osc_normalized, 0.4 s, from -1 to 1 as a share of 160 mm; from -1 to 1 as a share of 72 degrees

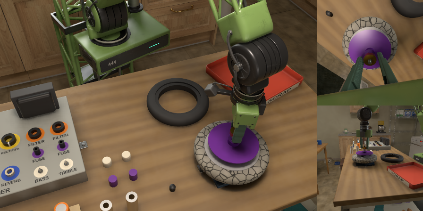R 806 -46 118, 0 0 -100, -74 67 0, 38. Base. Camera 1106 -507 769, -55 40 -73, 58 81 0

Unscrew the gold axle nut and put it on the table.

[0.000, 0.000, 0.000, 0.000, 0.000, -0.494, 0.27, 0.000, 0.000, 0.000]
